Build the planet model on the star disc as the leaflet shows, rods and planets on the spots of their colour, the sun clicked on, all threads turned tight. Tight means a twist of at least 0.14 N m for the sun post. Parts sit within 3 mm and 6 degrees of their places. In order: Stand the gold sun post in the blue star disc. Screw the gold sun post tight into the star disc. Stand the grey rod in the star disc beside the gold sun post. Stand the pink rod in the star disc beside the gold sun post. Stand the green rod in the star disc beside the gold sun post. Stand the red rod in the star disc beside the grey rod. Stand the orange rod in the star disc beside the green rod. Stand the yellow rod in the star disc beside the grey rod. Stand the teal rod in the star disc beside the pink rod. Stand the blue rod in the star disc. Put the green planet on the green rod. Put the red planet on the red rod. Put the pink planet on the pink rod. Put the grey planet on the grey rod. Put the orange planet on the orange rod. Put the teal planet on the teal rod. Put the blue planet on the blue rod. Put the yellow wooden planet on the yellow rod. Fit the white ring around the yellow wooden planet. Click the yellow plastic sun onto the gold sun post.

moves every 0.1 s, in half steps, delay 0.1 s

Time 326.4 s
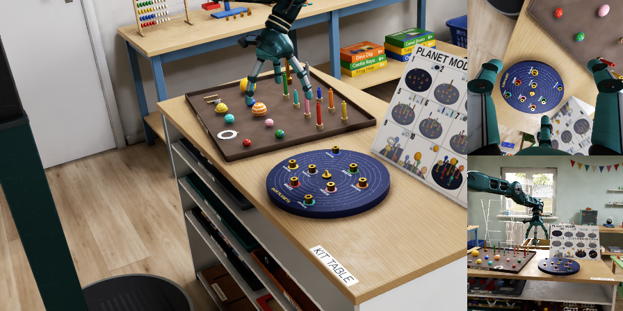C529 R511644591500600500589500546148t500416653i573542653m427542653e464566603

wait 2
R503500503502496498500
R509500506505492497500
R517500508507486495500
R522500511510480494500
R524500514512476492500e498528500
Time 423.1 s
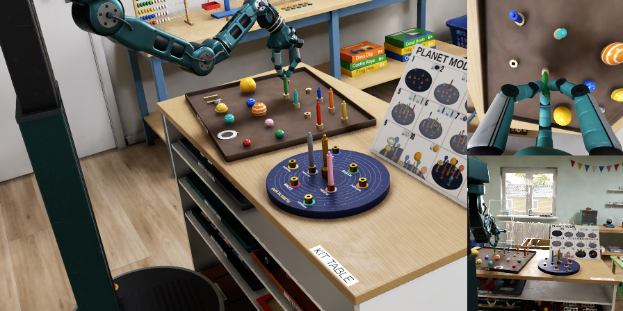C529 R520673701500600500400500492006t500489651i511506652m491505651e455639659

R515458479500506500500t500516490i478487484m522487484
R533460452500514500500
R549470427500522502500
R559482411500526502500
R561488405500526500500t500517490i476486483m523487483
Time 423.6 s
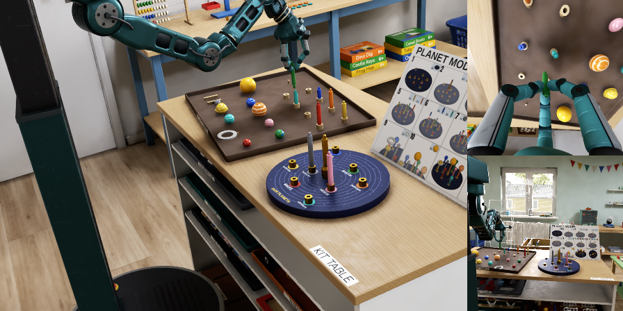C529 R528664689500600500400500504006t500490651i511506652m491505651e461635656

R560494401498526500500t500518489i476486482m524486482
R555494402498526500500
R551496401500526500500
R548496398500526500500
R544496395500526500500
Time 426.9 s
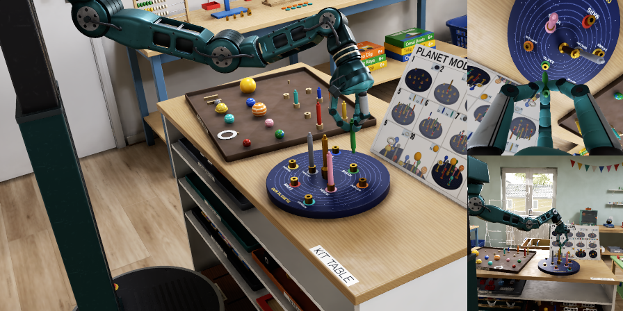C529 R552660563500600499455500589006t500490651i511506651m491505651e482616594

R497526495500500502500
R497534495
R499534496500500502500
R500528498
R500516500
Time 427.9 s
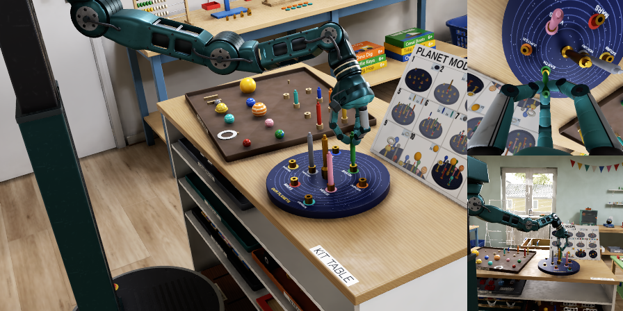C529 R552668562499600499455501589005t500490651i511506651m491505651e482617594

Rt500520488i473483479m527485479
Rt500521487i472483477m528484477
Ri472483477
Ri472483477m528484478
R498514502i471483477m528484477
R498502502i471482477
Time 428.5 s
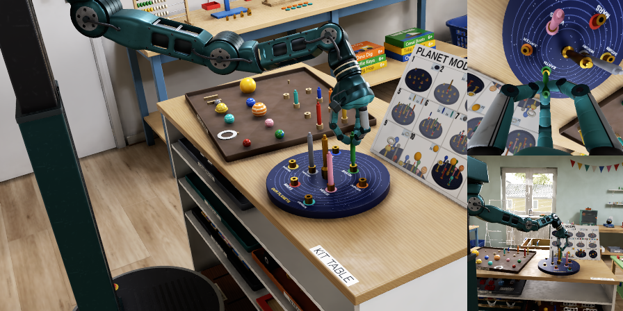C529 R552669562499600499455501589005t500490651i511506651m491505651e481617594

R500480500i471482477
R500458500
R500452500
R498466502
R498484502i472483477m528485478
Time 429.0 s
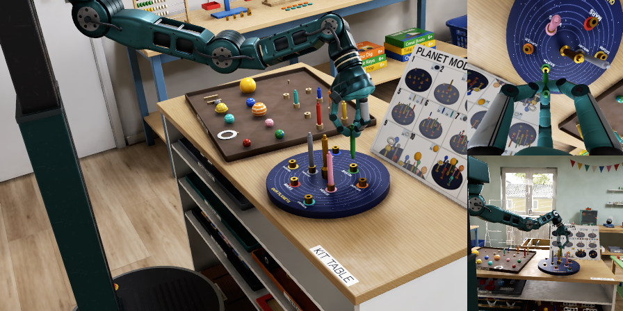C529 R552662562498600499455500589005t500490651i511506651m491505651e482616594

hold
hold
R500500500
hold
hold
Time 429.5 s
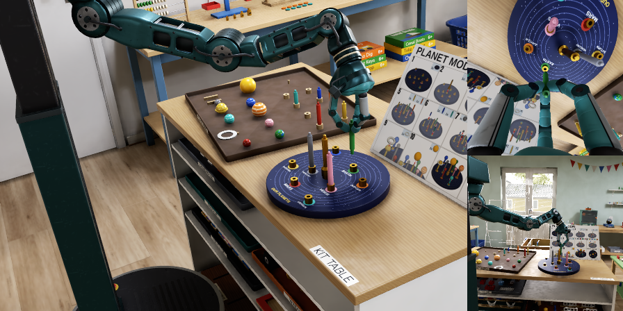C529 R552660562498600499455500589005t500490651i511506651m491505651e482615594

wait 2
Rt500520488i472483478m527485479
hold
R502512502
R502526502
R502536502i473483478m527485479
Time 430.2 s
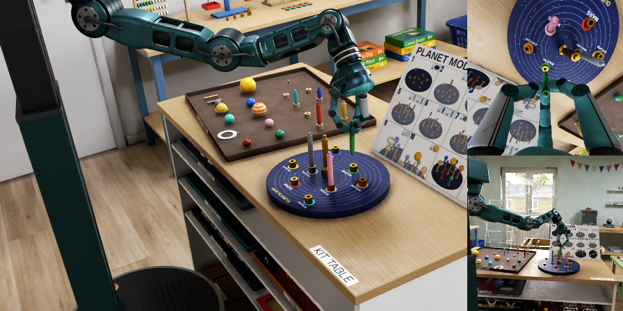C529 R552662562498600499455500589005t500490651i511506651m491505651e482615594

R502536502
R502528502i473483478m527485479
R502518500i473483478m527485479
R500514500i473483478m527485479
R500512500i473483478m527485479
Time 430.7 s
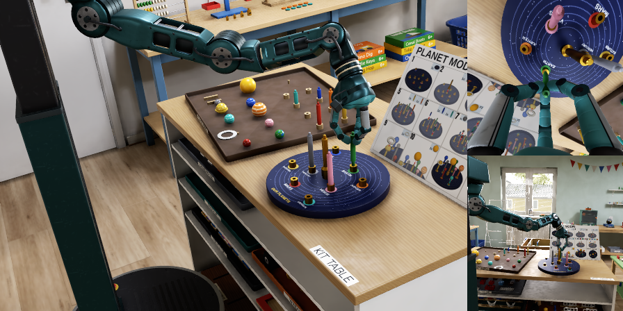C529 R553669562498600499455500589005t500490651i511506651m491505651e482616594

R500514500i473483478m527485479
R500512500i473483478m527485479
R500508500i473483478m527485479
Ri473483478m527485479
Ri473483478m527485479
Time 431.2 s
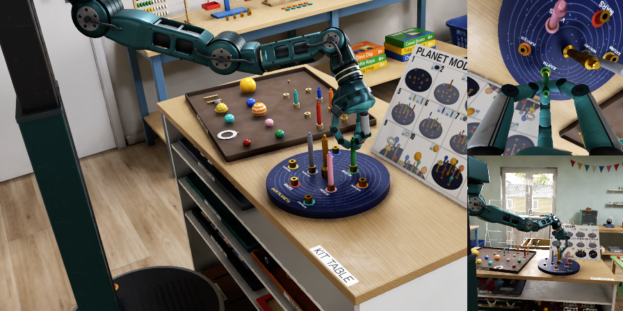C529 R553672562498600499455500589005t500490651i511506651m491505651e482617594

Ri473483478m527486479
Rt501517490i477485482m523487483
Rt500507496i489493494m510494494
Rt500499500i500500501m500500501
Rt500499500i501500500m499500500
Rt500499500i501501500m499501500
Rt500498500i501501499m499501499
Rt500497499i502501499m497501499
Ri503501499
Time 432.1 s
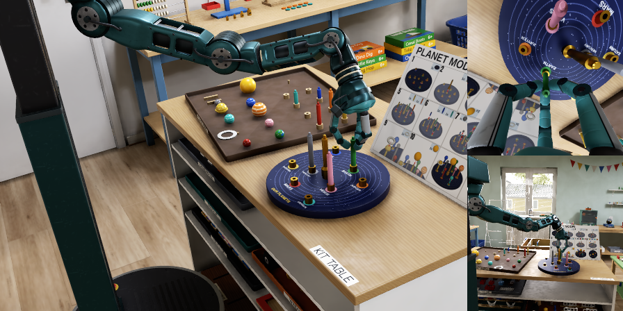C529 R553672562498600499455500589011t500486651i514508652m489506651e482617594

Rt500498500i502501500
Rt500498501m497502501
Rt500497501i501500501m497502501
R500490500t500497501
R500476500m498501501
R499456504i501500501
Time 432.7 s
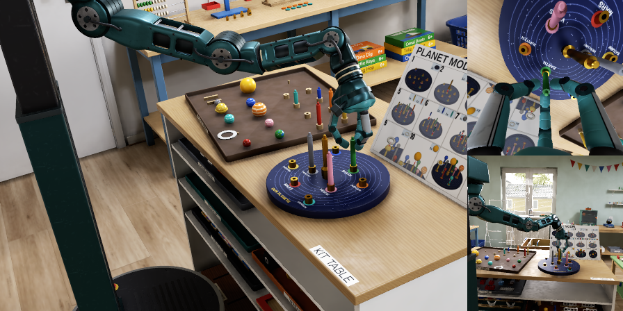C529 R553670562498600499455500589020t500482652i516509652m484509652e482617594

R498444510500496500500t500497501i502501501m497501501
R494452536502488500500
R487472567502482500500m498501500
R483492593500476500500
R482506607500472500500
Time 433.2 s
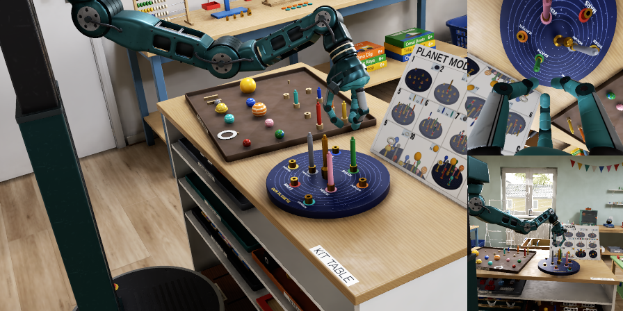C529 R551660572499600500447500585025t500479653i518510653m482510653e481621598

R481512611502470500500
R481514611502470500500
R481516609502470500500
R481516609502470500500
R481514609500470500500
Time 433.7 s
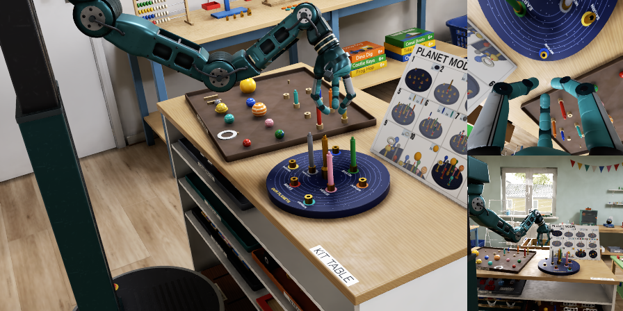C529 R546663601500600500426500567026t500479653i518510653m482511652e475635612

R481514611500470500500
R481516609502470500500
R481514600502472500500
R486510581502478500500
R491508559500484500500
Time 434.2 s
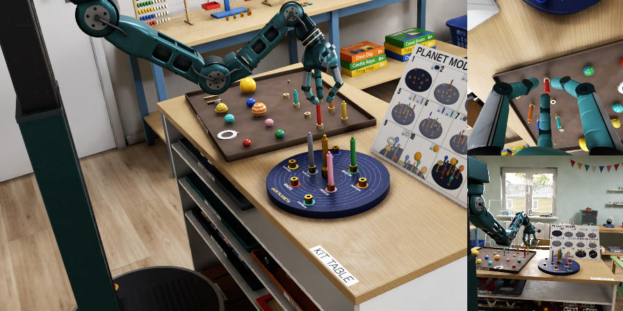C529 R541667629500600500411500545026t500479653i518510653m482511652e469641625

R494506536500490500500
R496504519502494500500
hold
hold
hold
hold
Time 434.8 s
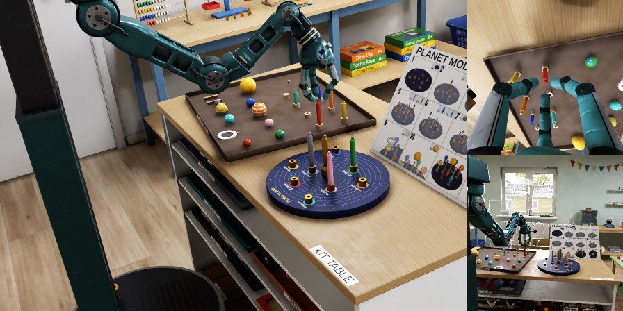C529 R540668636500600500408500539026t500479653i518510653m482511652e467642629

hold
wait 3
R500520502498500500500
R502542502
R500550500
R500542500
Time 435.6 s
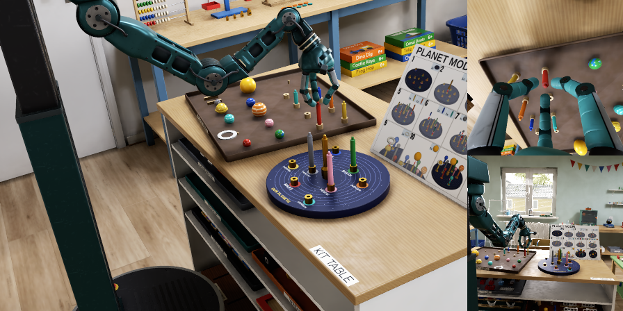C529 R540673636500600500408500539026t500479653i518510653m482511652e466644629

R500524500
hold
hold
Rt500504500i497498500m502499500
Rt500506500i495497500m507496500
Rt500506500m506496500
